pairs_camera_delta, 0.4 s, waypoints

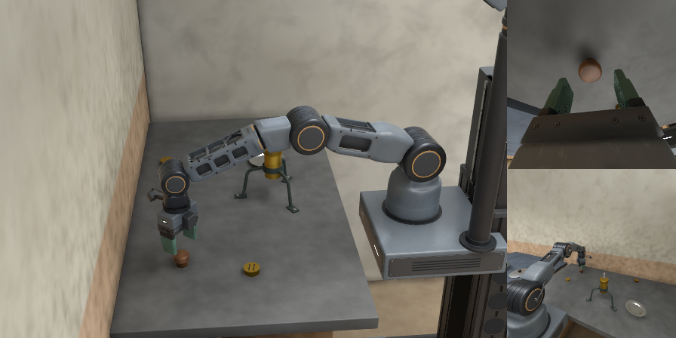R -187 183 1716, 2 87 50, 57 -42 71, 68. Base. Camera 1069, -3 -87 -49

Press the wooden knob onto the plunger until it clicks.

position x=+1 y=+40 z=+20 | base forward=+0 left=+0 turn_left=+0.0
